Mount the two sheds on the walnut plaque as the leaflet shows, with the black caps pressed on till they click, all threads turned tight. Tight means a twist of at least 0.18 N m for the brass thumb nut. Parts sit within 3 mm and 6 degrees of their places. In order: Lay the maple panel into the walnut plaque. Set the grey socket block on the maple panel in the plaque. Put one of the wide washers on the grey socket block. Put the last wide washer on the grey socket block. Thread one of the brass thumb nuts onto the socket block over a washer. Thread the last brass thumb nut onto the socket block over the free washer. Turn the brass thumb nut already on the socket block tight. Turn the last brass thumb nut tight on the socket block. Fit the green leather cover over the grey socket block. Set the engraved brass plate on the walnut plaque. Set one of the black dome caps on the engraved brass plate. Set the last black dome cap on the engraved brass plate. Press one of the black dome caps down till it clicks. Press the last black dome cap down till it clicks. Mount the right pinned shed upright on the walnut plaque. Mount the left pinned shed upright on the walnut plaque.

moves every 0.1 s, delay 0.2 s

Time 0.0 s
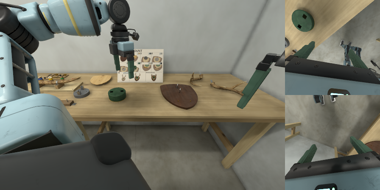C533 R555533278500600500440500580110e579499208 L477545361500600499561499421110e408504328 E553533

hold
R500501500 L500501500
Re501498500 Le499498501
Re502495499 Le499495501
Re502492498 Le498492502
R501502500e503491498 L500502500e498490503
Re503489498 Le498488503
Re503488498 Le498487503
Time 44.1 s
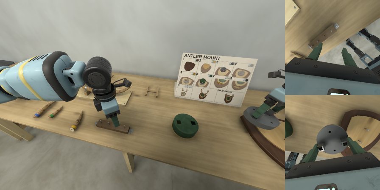C542 R634590316500600500599501515090e641539239 L468593314502600500544499410064e393540292 E500542

R551510488500518500500
R547512489500516499500
R539513491500513499500
R529512494501510500500
R518510497501506500500
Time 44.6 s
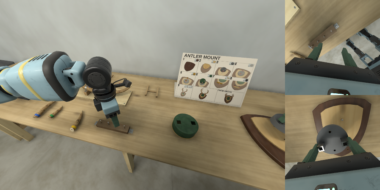C542 R661596309500600500599500484090e642543235 L468593314502600500544499410064e393540292 E500542

R508507499
R501503500
R499500500
hold
hold
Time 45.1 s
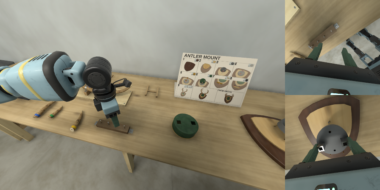C542 R668600308500600500597500477090e642544235 L468593314502600500544499410064e393540292 E500542

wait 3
R500500502
R501501504499501500500
R501502506
R502503509
R502504510500500499500
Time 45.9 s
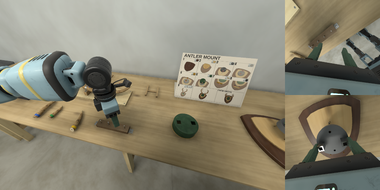C542 R668601309500600500597500476090e642543238 L468593314502600500544499410064e393540292 E500542

R502505509
R501507506
R501508503
R500507502
R500507500
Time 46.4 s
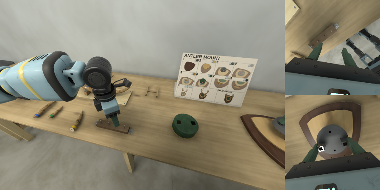C542 R669604313500600500597500476090e640543243 L468593314502600500544499410064e393540292 E500542

R500507500
R500508500
R500508500
R500508500
R500508500
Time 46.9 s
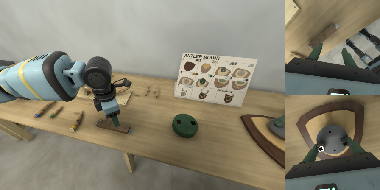C542 R669610314500600500597500476090e640544243 L468593314502600500544499410064e393540292 E500542

R499509499
R499507500
R500504500
hold
R500501500499500500500
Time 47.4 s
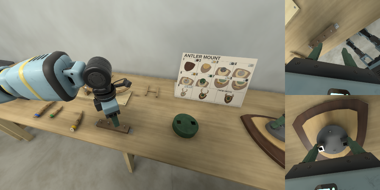C542 R669614314500600500597500476090e640544244 L468593314502600500544499410064e393540292 E500542

hold
hold
R500502500499500500510
hold
hold
R500499500500500500500
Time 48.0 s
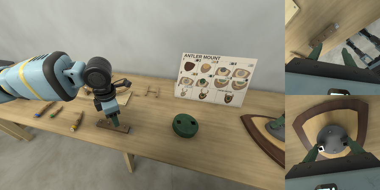C542 R669614314500600499597499476100e640545245 L468593314502600500544499410064e393540292 E500542

hold
hold
R500499500
R500496500
R500491500
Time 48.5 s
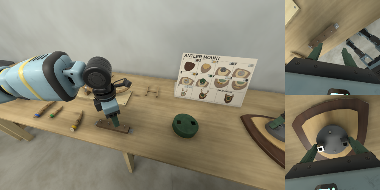C542 R669614314500600499597499476100e640544244 L468593314502600500544499410064e393540292 E500542

R499484500500499500500
R496478500500497500500
R488475502500492500500
R479475504500487500500
R468478507500479500500
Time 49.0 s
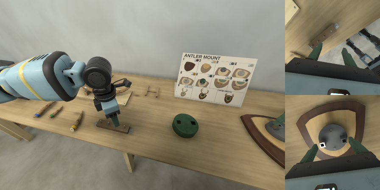C542 R667605314500600499598500481100e641543242 L468593314502600500544499410064e393540292 E500542

R460482509500473500500
R454486511499468500500
R452489514499465501500e498491510
R451493516500462501500e495489514
R452494518500460501500
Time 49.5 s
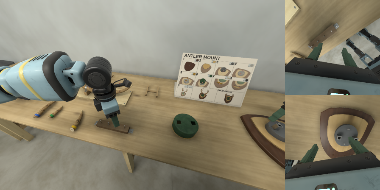C542 R645595320501600499595500532100e640540244 L468593314502600500544499410064e393540292 E500542

R453497519500459500500
R456500520500460500500
R461501519500464501500
R468501516500470501500
R478501512500478501500
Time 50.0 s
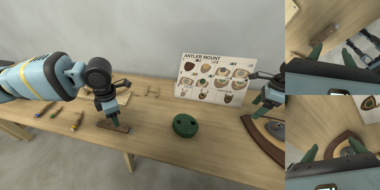C542 R623594329501600500554500584100e635537255 L468593314502600500544499410064e393540292 E500542

R486501508500486500500e494494511
R493500504500493500500
hold
hold
hold
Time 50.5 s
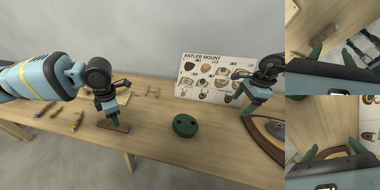C542 R614594334501600500526500596100e633535260 L468593314502600500544499410064e393540292 E500542

hold
B501503502
B504508504
B507513507
B510519510
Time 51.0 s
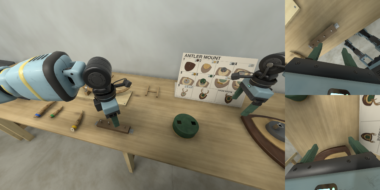C542 R614595334500600500527500596100e632535260 L468593314501600500544500410064e392540293 E500542

B512524514
B513528516
B515531517
B517534518
B518536520
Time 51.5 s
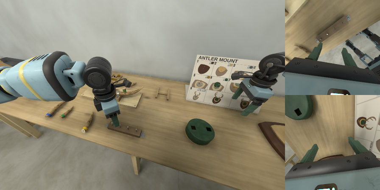C542 R614594334500600500527500596100e633535260 L468593314501600500544500410064e393540292 E500542

B518537521
B518537521
B517536520
B516535519
B516532518
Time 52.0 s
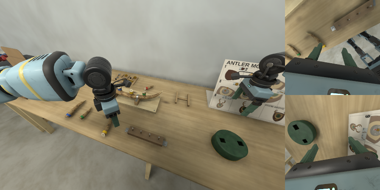C542 R614594334501600499527500596100e635535258 L468593314502600500544499410064e395540292 E500542

B515529516
B512525514
B510520511
B507515508
B505509505
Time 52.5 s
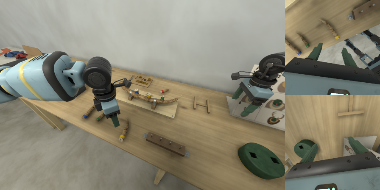C542 R614594333501600499527500596100e633535259 L468593314502600500544499410064e393540292 E500542

B502504503
B504503503
B510507506
B519513510
B527519514
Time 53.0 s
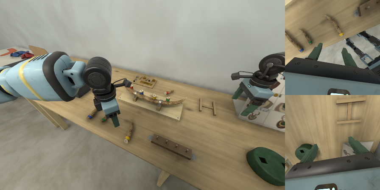C542 R614594334500600500527500596100e632535261 L468593314501600500544500410064e392540293 E500542

B534524519
B540528522
B545532525
B549535527
B552537529
